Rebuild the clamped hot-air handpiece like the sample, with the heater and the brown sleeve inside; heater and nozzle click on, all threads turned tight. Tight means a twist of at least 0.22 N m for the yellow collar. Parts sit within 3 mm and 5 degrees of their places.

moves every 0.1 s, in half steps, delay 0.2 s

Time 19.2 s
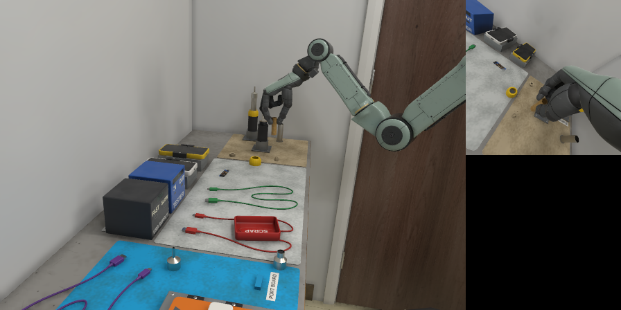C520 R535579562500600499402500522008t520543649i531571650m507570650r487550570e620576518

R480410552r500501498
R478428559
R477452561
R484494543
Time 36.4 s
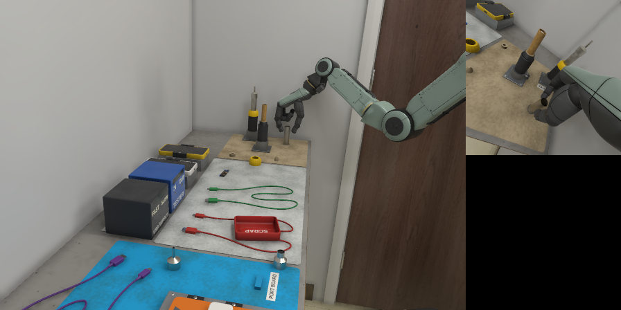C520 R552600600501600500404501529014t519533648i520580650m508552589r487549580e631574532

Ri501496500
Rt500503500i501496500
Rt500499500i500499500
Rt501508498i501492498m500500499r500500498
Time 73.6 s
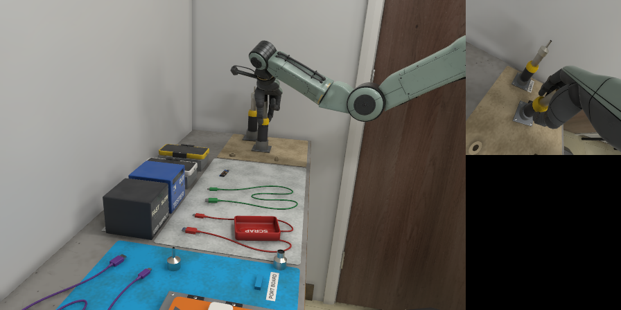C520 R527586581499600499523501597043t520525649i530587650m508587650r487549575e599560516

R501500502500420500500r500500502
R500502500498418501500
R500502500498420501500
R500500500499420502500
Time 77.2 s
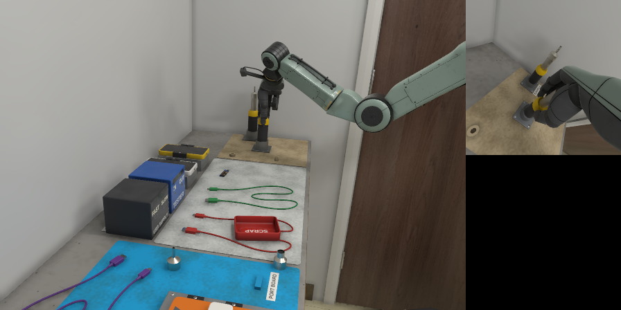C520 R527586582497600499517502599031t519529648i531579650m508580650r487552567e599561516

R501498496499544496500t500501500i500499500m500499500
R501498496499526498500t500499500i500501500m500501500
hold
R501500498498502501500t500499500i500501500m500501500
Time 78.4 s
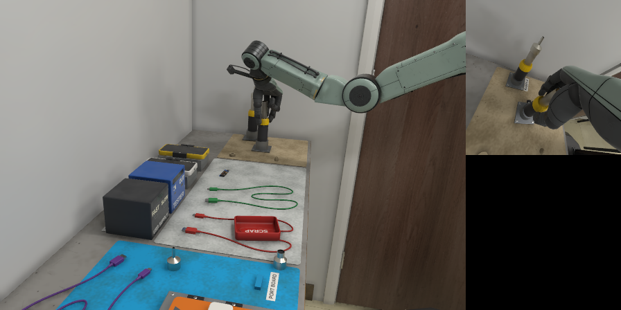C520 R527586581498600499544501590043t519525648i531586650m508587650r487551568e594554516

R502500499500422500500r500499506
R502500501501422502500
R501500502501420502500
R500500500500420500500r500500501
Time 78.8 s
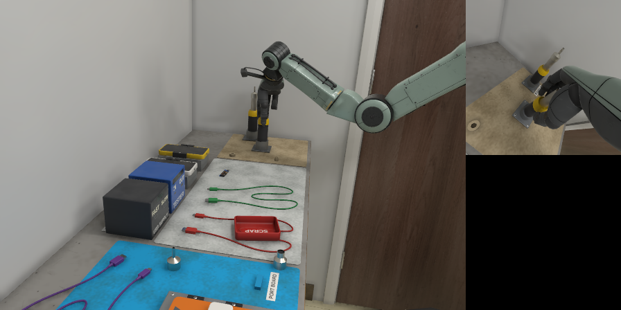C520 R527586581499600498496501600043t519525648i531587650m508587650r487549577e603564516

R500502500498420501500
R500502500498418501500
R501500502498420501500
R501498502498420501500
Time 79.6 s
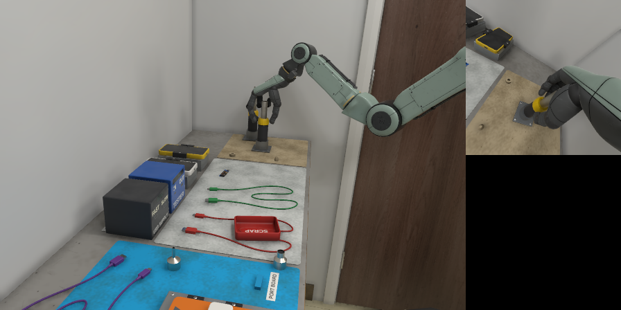C520 R527586581502600499403502522043t519525648i531587650m508587650r487548579e615565530

R500498500498424501500i499499500m500499500
R500498500498440501500t500504500i499495500m500496500
R501498502498460501500m500495500
R502500499498480499500t500504500i500495500m500495500
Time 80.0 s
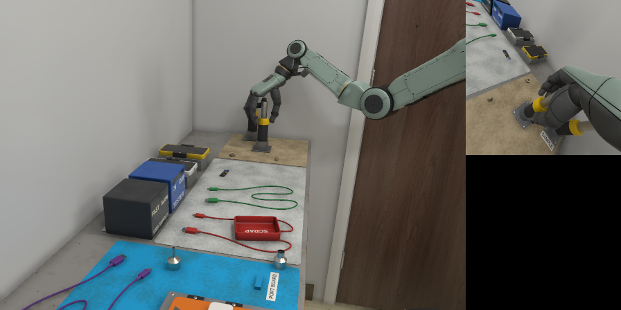C520 R527586581502600500404502471043t519525648i531587650m508587650r487548579e611557538

Rt500499500i500495500m500495500
R499500498500500500500i500495500m500499500
R500500500500502500500i500498500m500501500
R500500500500520500500t501506499m500498499
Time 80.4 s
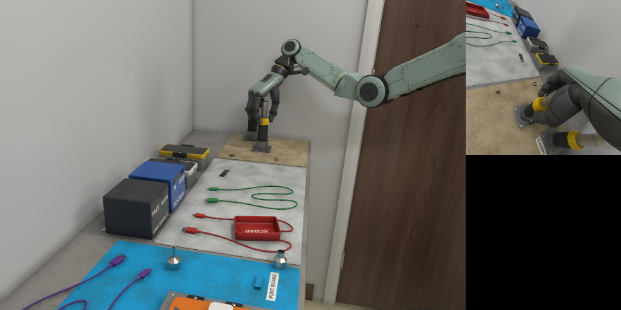C520 R527586581502600499412501453035t519527649i530581650m508582650r487548579e609551542

R500500500500542500500t501510499i500497499m500496499r500500497
R500500500502560499500r500500496
R500500500502574499500t501509499i499495499m500496499
R500500500500580500500t501510498i499494498m500495498r500500496
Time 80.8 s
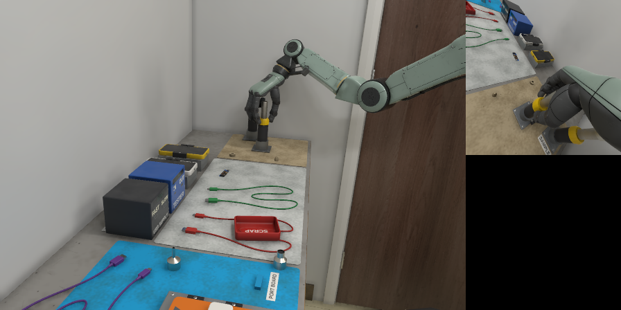C520 R527586581502600498405501468033t519528648i531580650m508581650r487548579e611555539

R500500500500580500500t501512497m500494498
R500500500500582500500t502512497i499493498r500500497
R502500499502582499500r500501497
R501500498502580499500r500501497
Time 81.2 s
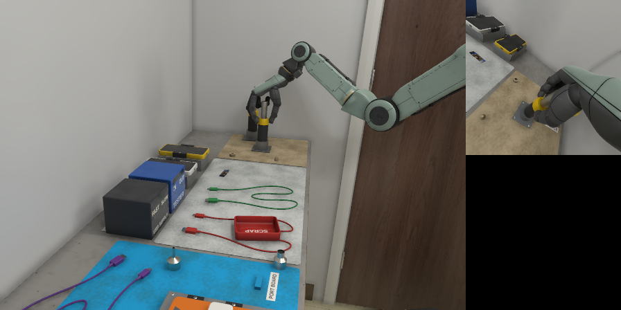C520 R527586581501600498403502525032t519530648i531580650m508581650r487548574e615567529

R499500498500580500500r500501497
R500500500499582498500
R502500499501582498500m500493498r500501498
R501500498501580498500
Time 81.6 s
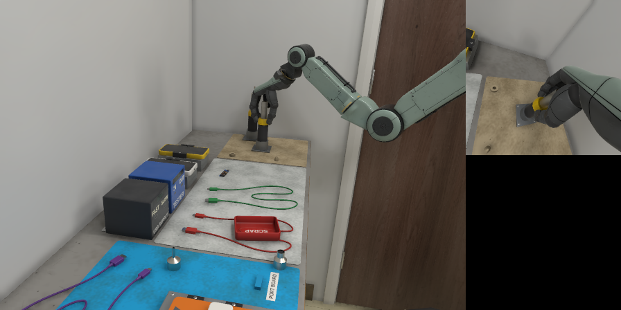C520 R527586581499600497436501577031t519530648i531580650m508581650r487549570e613570520

R501500498499580498500
R501500498499582498500r499502499
R499500498499578498500
R499500498499572496500
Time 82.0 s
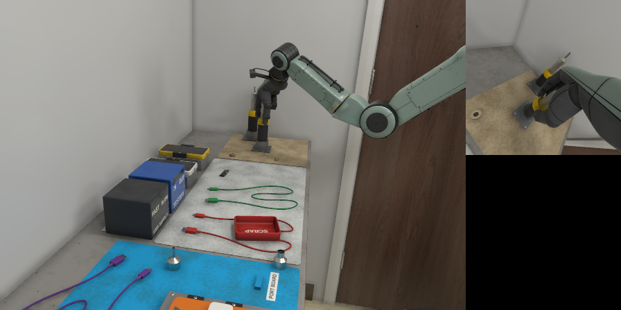C520 R527587581497600498492501600031t520530648i531580650m508581650r487550568e604565516

R501500498499568496500t501510498i499494498m500494498
R501500498499554498500t500505499i499497499m500497499
R501500498500538500500t499500500i500501500m500501500
R501500498500522500500t500499500
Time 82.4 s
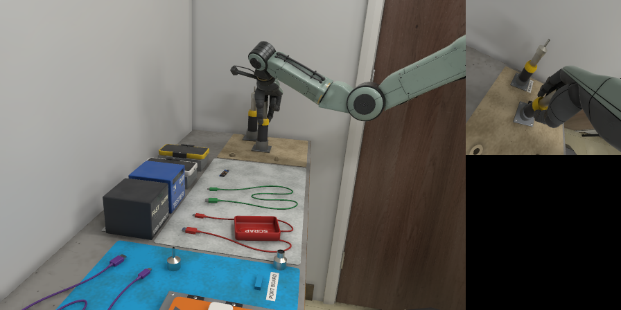C520 R527587582498600500546501589031t520530648i531580650m508581650r486552568e593552517

Ri500501500m500501500
Rt500499500m500501500
Rt500498500i500502500m500502500
Rt500496500i500504500m500504500
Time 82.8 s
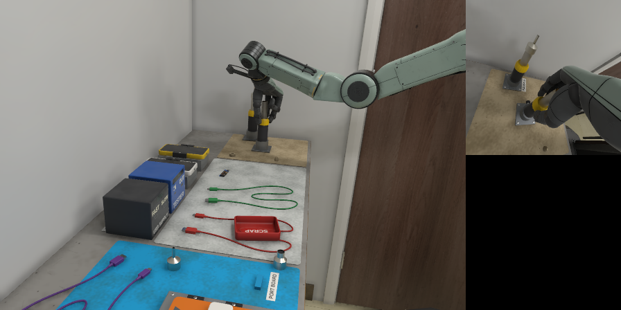C520 R527587581498600501562501578035t520528648i531582650m508583650r486552568e589546518

R500500500500494500500t500497500m500503500
R500500500500474500500t500499500r500499501
R500500500500454500500i500502500m500501500r501498505
R500500500500438500500r501497508
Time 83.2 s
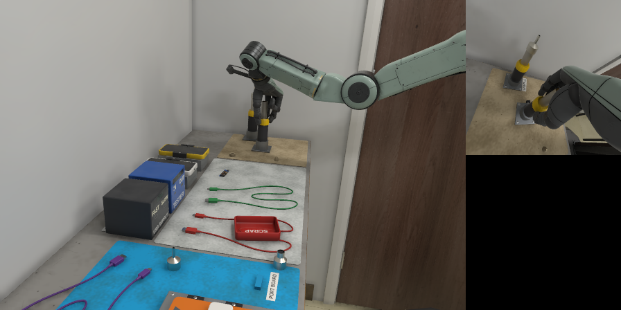C520 R527587581498600500558501581042t520525648i531586650m508586650r486552568e590547518

R500498500500428500500i499501500r501497508
R500500500500424500500t500499500r500499506
R500500500500422500500r500500504
R501500502500420500500r500500503
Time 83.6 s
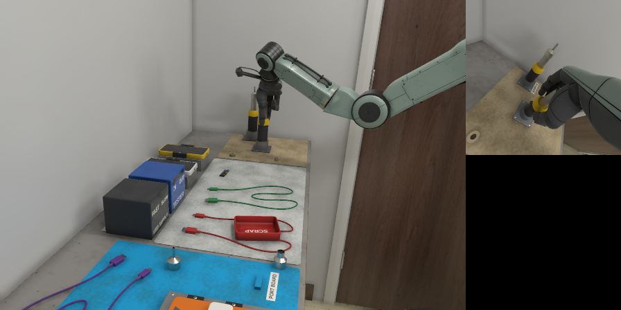C520 R527587581498600499513501599042t520526648i531587650m508587650r487548576e598559516

R500500500498418501500
R500500500498418501500
R501500502499420502500
R501502502499420502500
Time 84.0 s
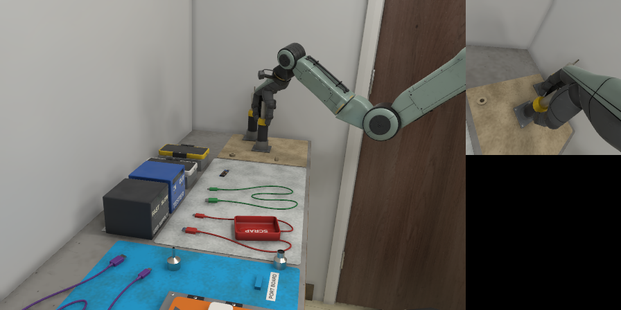C520 R527587581500600498454502589043t520525648i530587650m508587650r487548579e609569517

R500502500498418501500
R500500500498418501500
R501500502498420501500
R501500502498420501500
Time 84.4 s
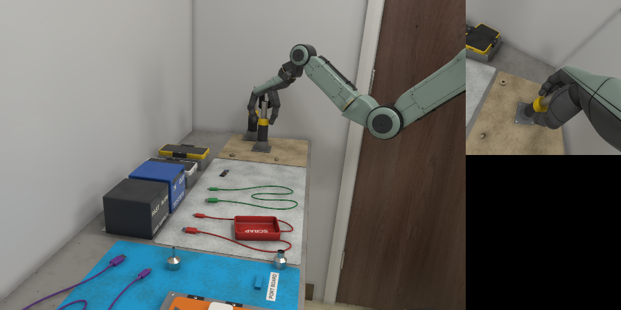C520 R527587581501600499408502538043t520525648i530587650m508587650r487548580e615569526

R500500500498420501500
R500500500496422501500
R500498500496428499500t500502500i500498500m500497500
R500498500498448499500t500504500i500495500m500495500
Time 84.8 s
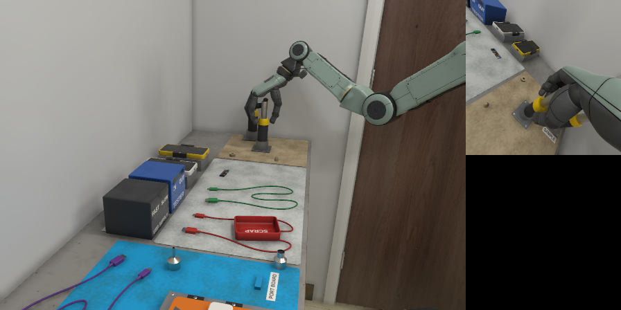C520 R527587581501600500402501479043t520525648i530587650m508587650r487548580e613559536

R500498500498468501500m500495500
Rt500503500i500495500m500495500
R500498500500496500500t500498500i500495500m500495500
Ri500495500m500499500
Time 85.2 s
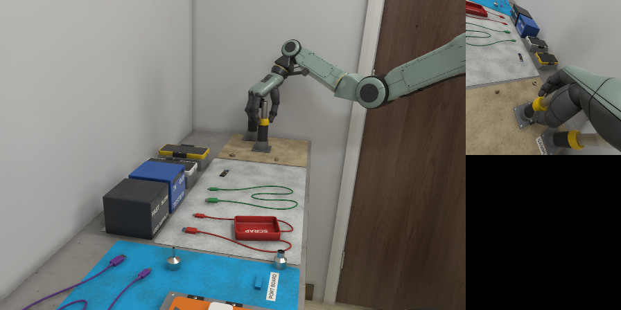C520 R527587581502600499412501453036t520528648i530583650m508583650r487548580e609551541

R500500500500508500500i500498500m500500499
R502500499500528500500t500505499m500497498
R502500499500550500500t500511499i500497499m499494498r500500497
R500500500500568500500t500512498i499495498m499493498r500500496
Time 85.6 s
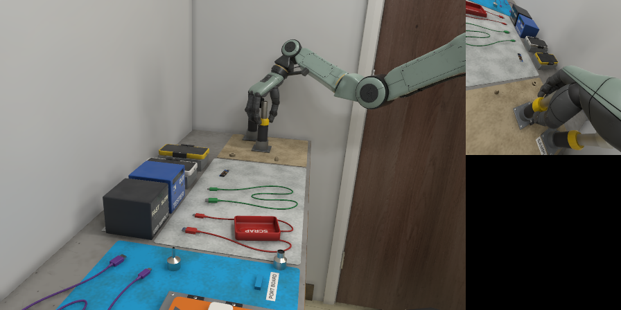C520 R527587581502600499408501461035t520526648i531580650m508582650r487548580e610553540

R500500500500578500500t501511498i499494498
R500500500500580500500t501512498m500492498r500500496
R500500500500580500500
R502500499500582500500r500500497
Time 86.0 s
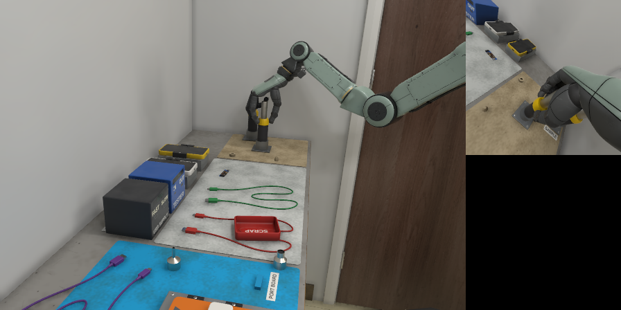C520 R527587581501600498400501508032t519529648i531579650m508581650r487548576e614563533

R502500499501582498500r500501497
R502500499501580498500
R502500499502580499500i499493498r500501497
R501500498500580500500
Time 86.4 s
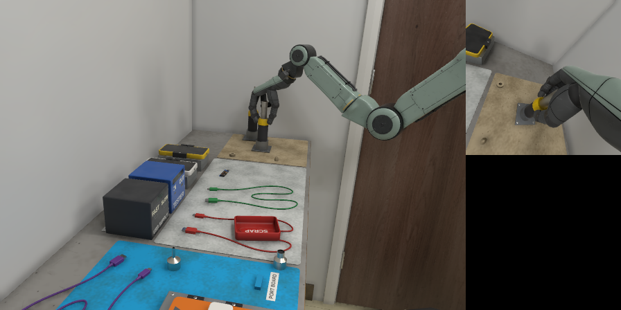C520 R527587581500600498424501565032t520530648i531580650m508581650r487549572e614570523

R501500498499582498500r500501497
R501500498499582498500
R501500498501582498500
R501500498499580496500r499501499
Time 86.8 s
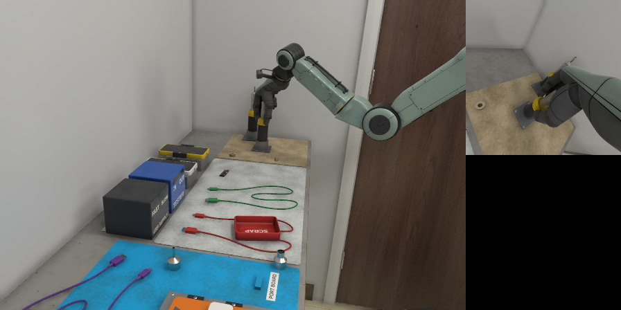C520 R527587581498600498475501597031t520530648i531580650m508581650r487550569e608568517

R501500498499574496500
R501500498499570498500
R501500496499564498500t500508498i499496499m500494498
R501500496499548498500t500503500i500499500m500499500
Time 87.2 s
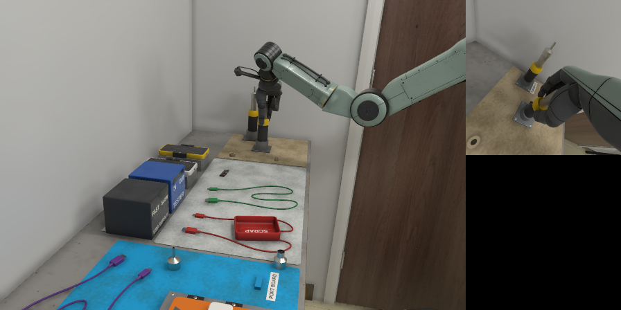C520 R527587582497600499533501595031t520530648i531580650m508581650r486551567e597558516

R501500498499532498500t500499500i500501500m500501500
hold
Rt500499500i500501500m500501500
R501500498498500501500t500499500i500501500m500501500
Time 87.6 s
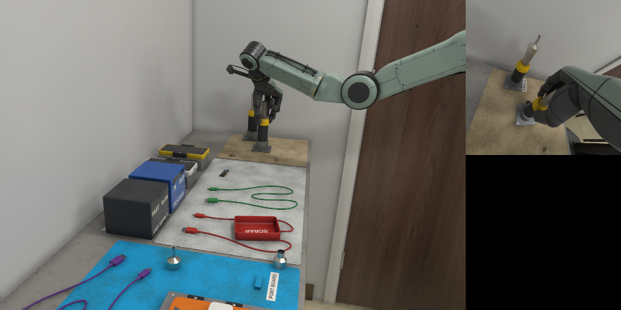C520 R527587582498600501561501579035t520528649i531581650m508582650r486551567e589546518

Rt500496500i500503500m500503500
Ri499504500m500504500
Rt500498500i499504500
R500500500500490500500r501499502
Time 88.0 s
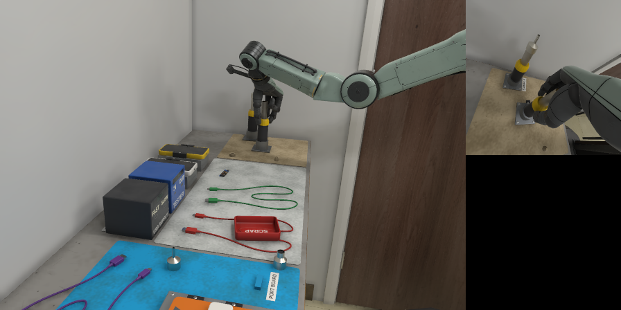C520 R527587581498600500561502579039t520526649i531584650m508584650r486551567e589546518

R500500500500468500500i500501500r501498506
R500500500500448500500
R500500500500434500500r500499507
R500500500500426500500t499500500r500499507
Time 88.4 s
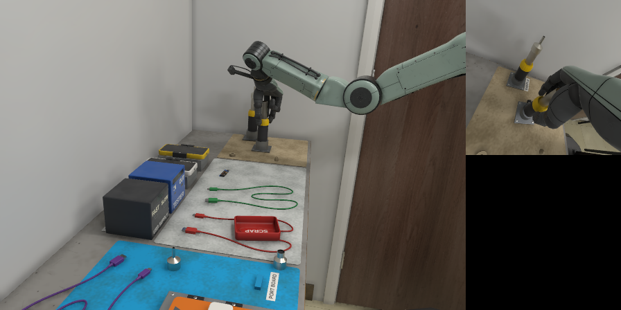C520 R527587581498600499548502588043t520525649i530587650m508587650r487550571e591550517

R500500500500424500500m500500499
R501500502501422502500
R501500502501420502500
R502500499500418500500r500500501
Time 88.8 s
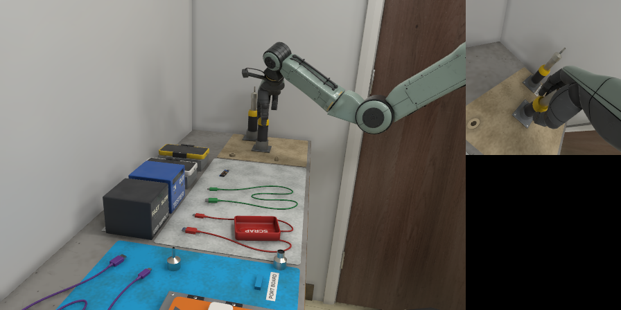C520 R527587581499600498494502600043t519525649i531587650m508587650r487548579e602563516

R500500500500420500500
R500502500499420502500
R500502500498420501500
R501500502498420501500
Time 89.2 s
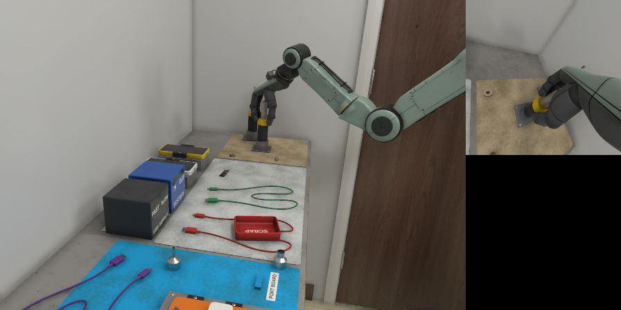C520 R527587581500600499437501578043t519525649i531587650m508587650r487548580e611570519

R499498502498418501500
R500500500496418501500
R500500500496420501500
R501500502498422501500
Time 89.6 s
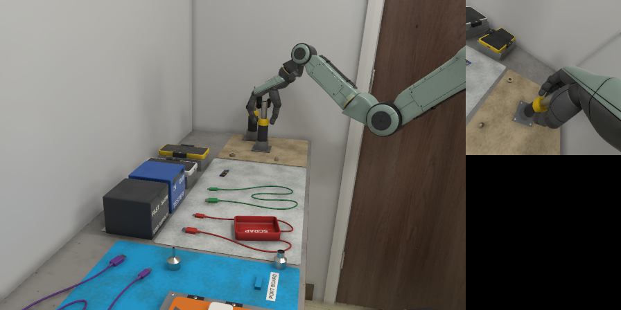C520 R527587581501600499404502527043t519525649i531587650m508587650r487548580e615568527

R500500500498422501500
R499500498498434499500t500504500i500496500m500497500
R500498500498454499500t500505500i500495500m500496500
R500498500498474501500t500505500i500495500m500496500
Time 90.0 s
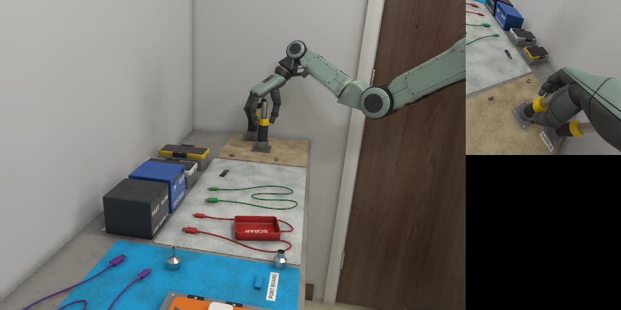C520 R527587581502600500405501469043t519525649i531587650m508587650r487548580e612558537

Rt500499500i500495500m500496500
R500498500500498500500t500499500i500495500m500496500
Ri500495500m500501500
R500500500t500506499i500498499m500498499
